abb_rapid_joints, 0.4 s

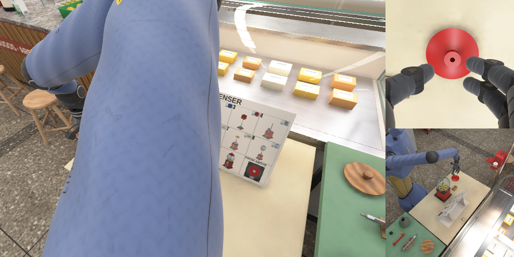R joints 115 -5 -119 94 -58 23 113, 690 220 111, -1 -1 -100, 25 97 -1, 40, tips 0 -32 176, 15 30 178, -15 30 178. Torso joints 578. Base. Camera 328 -245 709, 65 18 -74, 24 -97 -2
MoveAbsJ [114.7,-4.6,-118.7,93.9,-58.1,22.8,113.2], vmax, fine, tool0;
g_MoveTo 39.8;
Set_thumb [0.0,-32.2,176.1];
Set_index [15.2,30.3,177.8];
Set_middle [-15.2,29.9,177.6];
Set_torso [578.4];
Set_base [0.0,0.0,0.0];

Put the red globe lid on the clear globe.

MoveAbsJ [113.7,-4.9,-119.0,93.5,-57.8,21.4,113.2], vmax, fine, tool0;
g_MoveTo 42.8;
Set_thumb [0.0,-33.5,176.5];
Set_index [15.2,32.5,178.2];
Set_middle [-15.2,31.7,177.9];
Set_base [-0.1,0.1,0.0];
